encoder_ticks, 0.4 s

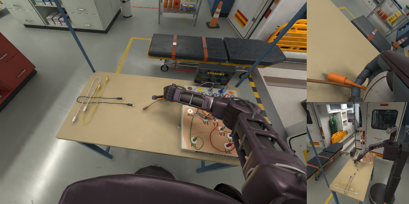R joints 60 19 -93 80 25 -59 77, 553 -6 875, 0 0 -100, 100 8 0, 0, tips 15 30 90, 17 39 90, 6 38 53, -9 36 47, -18 35 43. Torso joints 783. Base. Head 8 57. Camera 121 8 1490, 54 8 -84, 14 -99 0
2731,2269,986,2957,2337,1377,2919,0,15,30,90,17,39,90,6,38,53,-9,36,47,-18,35,43,783,0,0,2048,2139,2697

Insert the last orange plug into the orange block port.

2732,2269,986,2957,2337,1377,2920,40,13,3,96,12,77,96,5,37,63,-8,34,55,-18,34,47,783,0,0,2048,2138,2697
